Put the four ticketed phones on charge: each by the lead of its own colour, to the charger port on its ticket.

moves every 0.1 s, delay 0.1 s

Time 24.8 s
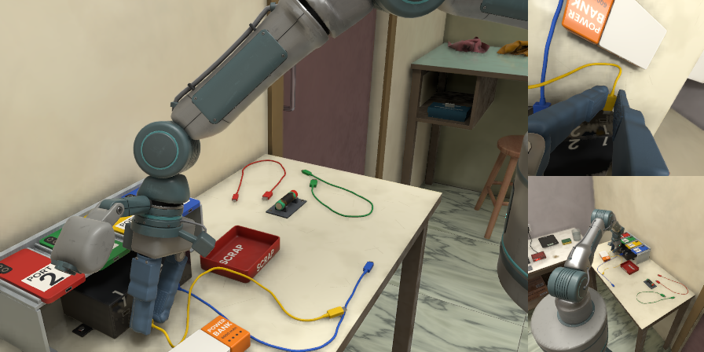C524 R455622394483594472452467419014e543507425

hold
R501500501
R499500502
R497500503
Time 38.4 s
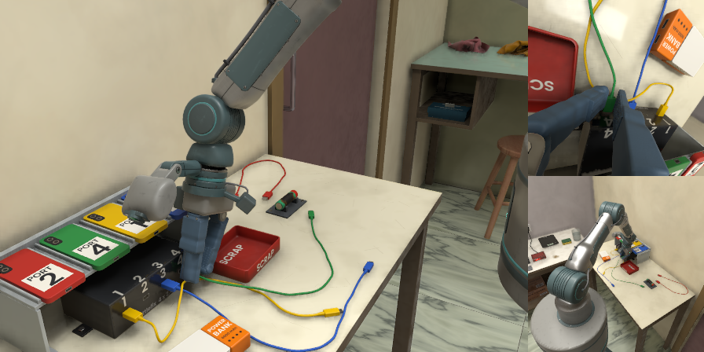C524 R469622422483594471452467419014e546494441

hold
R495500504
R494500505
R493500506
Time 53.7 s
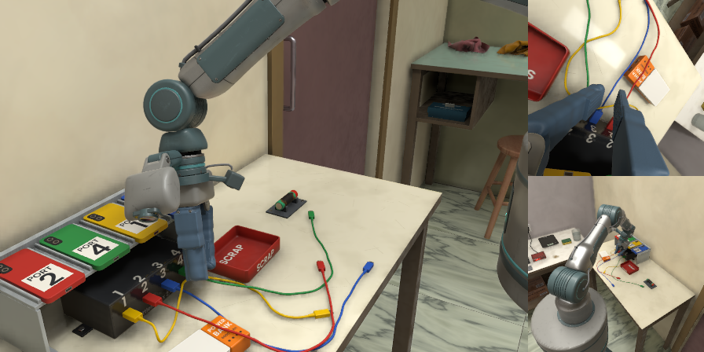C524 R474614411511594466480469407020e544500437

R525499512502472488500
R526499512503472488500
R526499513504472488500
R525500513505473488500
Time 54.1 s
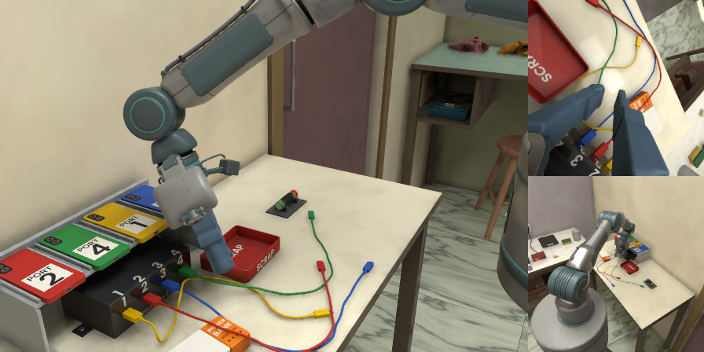C524 R484613416540590480516472405020e542509435

R524500514506473489500
R524499513507472490500
R524499514508472490500
R523499514509472491500
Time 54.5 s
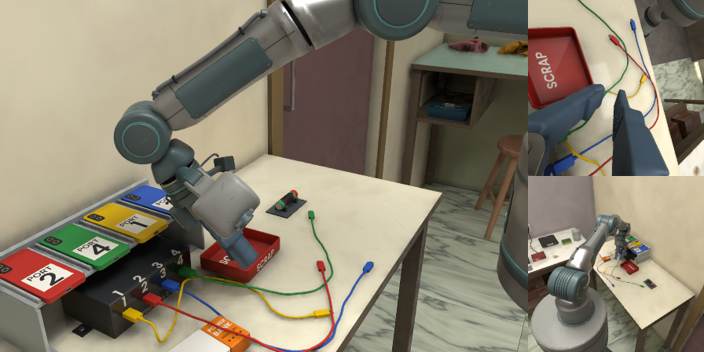C524 R494613422555583505546474415020e541515429

R523500515510473492500
R522499514510473493500
R521499514511472493500
R520499514511472494500
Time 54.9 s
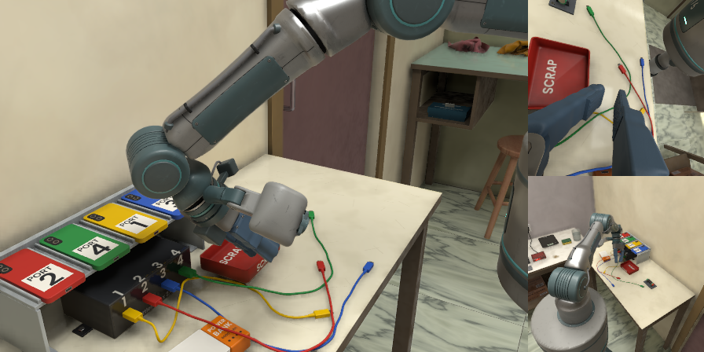C524 R501612427557575532569477432020e543513421

R520500514512472496500
R520500513512472497500
R519500512512472498500
R519500513512473499500
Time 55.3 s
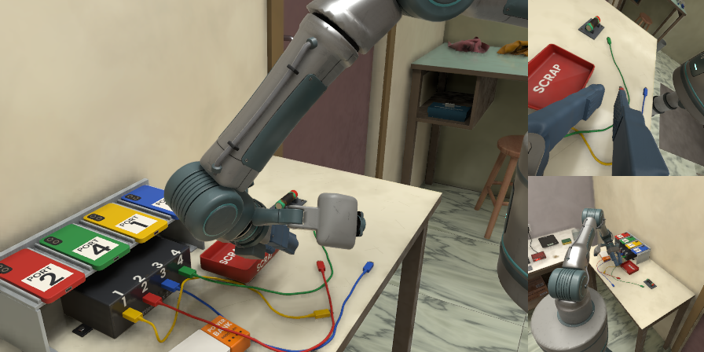C524 R510612433541562566591480463020e547506411

R524502515512474500500
R528504516511475500500
R528510515508483500500
R523515512504491500500
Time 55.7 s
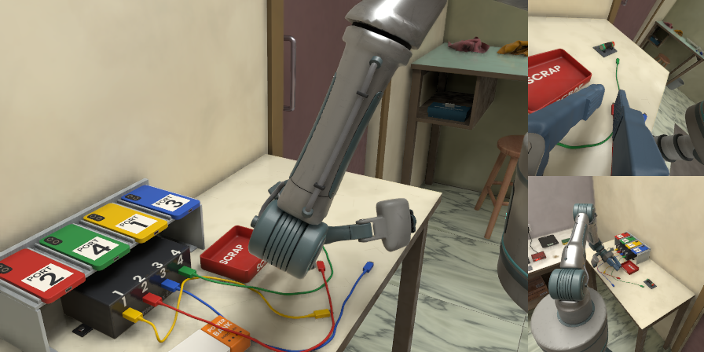C524 R518613439513550586598482496020e553499402

R514513507
hold
hold
hold
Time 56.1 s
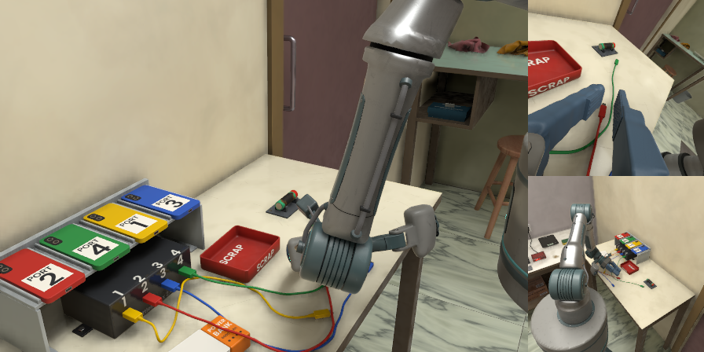C524 R524617443505546588598483503020e554500400

R500506507500498501500
R498511514500496501500
R498514518500495500500
R497513516500496500500
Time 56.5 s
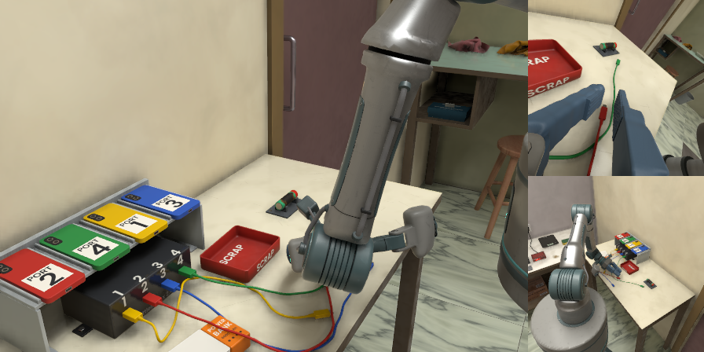C524 R524619445503546588598483505020e553501401

R499514510
R500512506
R501507501
R501503500
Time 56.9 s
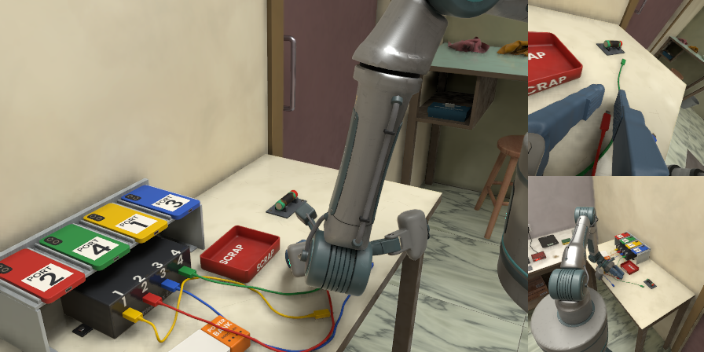C524 R523624450500546589598483509020e551505403

hold
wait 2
R501501501
R501503501
R501505500
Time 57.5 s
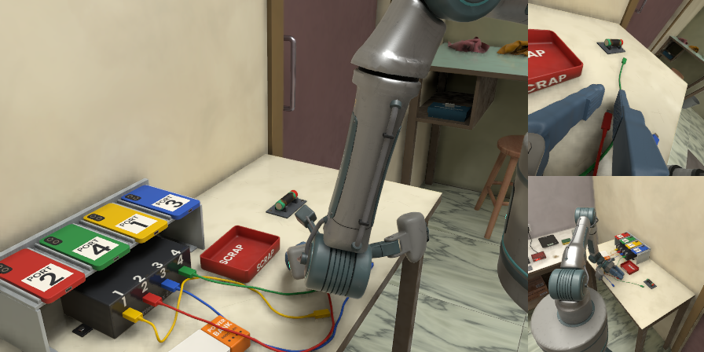C524 R523625450500546589598483509020e550506403

R501505500
R501500500
hold
hold
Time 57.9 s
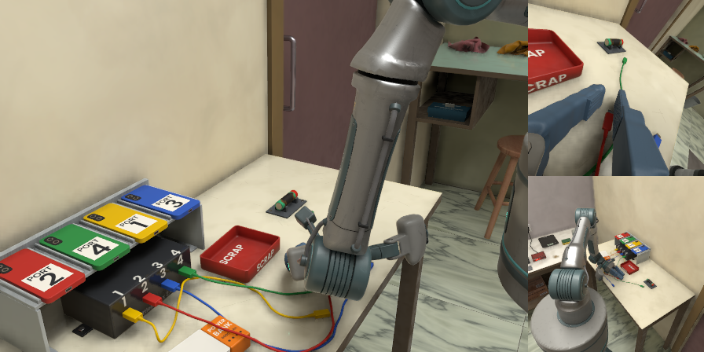C524 R522626450500546589598484509020e550506404

hold
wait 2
R502501500500499500496
R502502499
R505502493
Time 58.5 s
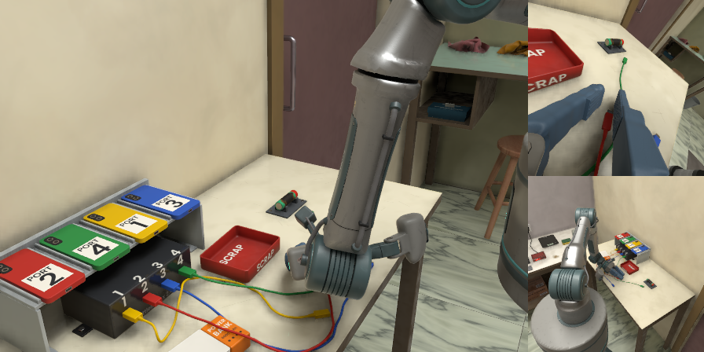C524 R522625450499546589598483509021e550506404

R507503487
R506501483
R504502482499500500500
R502501486
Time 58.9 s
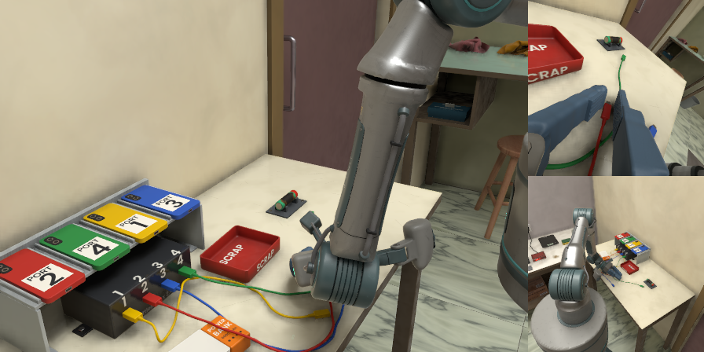C524 R524626446500546589598483509016e551507401

hold
hold
hold
R501503499
R501504499499500500492
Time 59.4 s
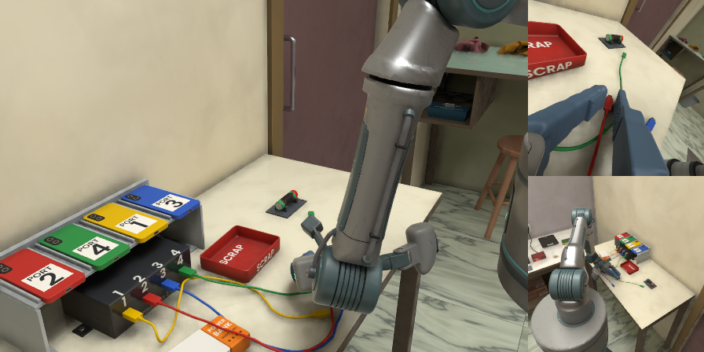C524 R524626443500546589598483509016e552507399

hold
R502504499
hold
hold
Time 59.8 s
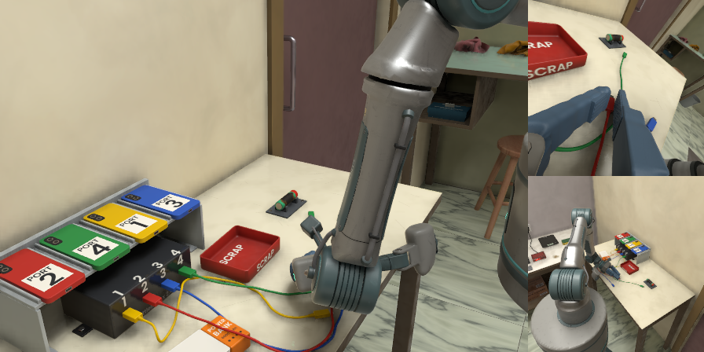C524 R524626443499547589598484509011e552507399

hold
R503504500499500499497
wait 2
R498489495
R491474488499499500500
R477463476500495500500
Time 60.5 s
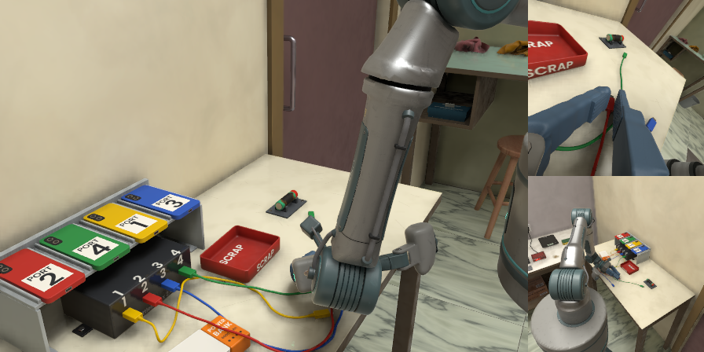C524 R524625443500547589598483509011e553506399

R466464466500490500500
R457469458500484499500
R454473455501480499500
R453480453501477500500
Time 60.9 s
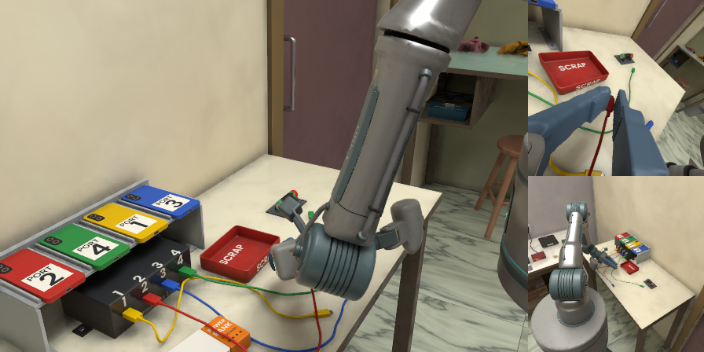C524 R511611430489547587596482522011e558497395

R452484451501477500500
R451488450501476500500
R450490450501476500500
R447492452501476500500
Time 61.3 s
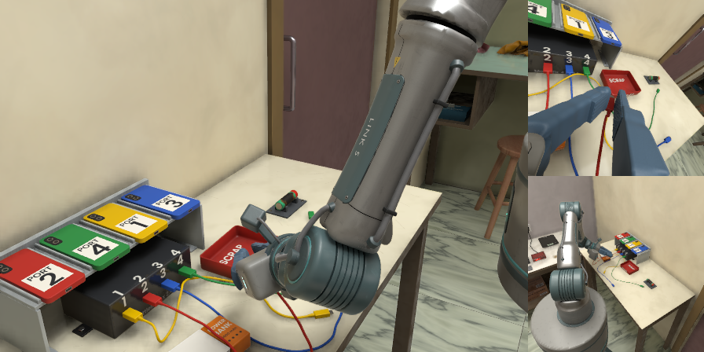C524 R492604411463546581585480550011e562497389

R445492456501476500500
R441495461500477500500
R438496466500479500500
R438498475500484501500
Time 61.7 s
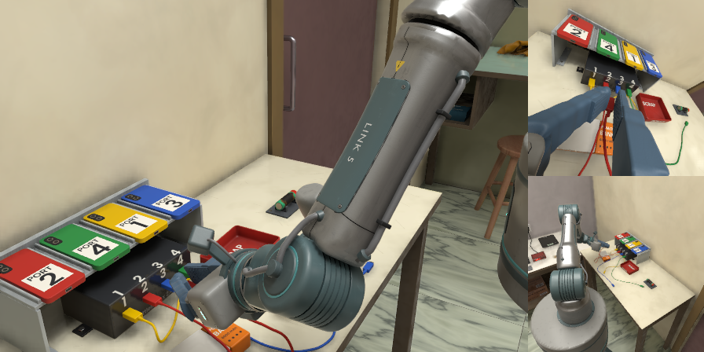C524 R470600392440546566565479573011e562501386

R441500485500490501500
R450502498500495501500
R461505507
R478504509
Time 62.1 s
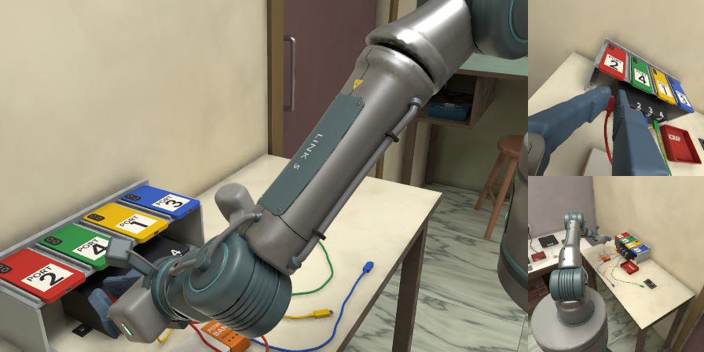C524 R447600385432546557553478582011e556514389

hold
hold
R501501501
hold
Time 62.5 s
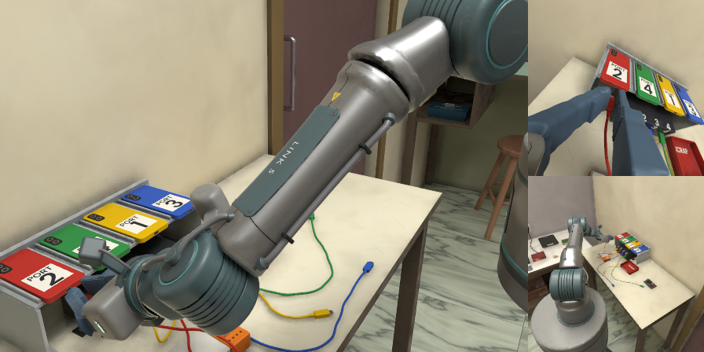C524 R441600387431545556553478582011e554519391

hold
hold
R500500501
R499500503
R497500504
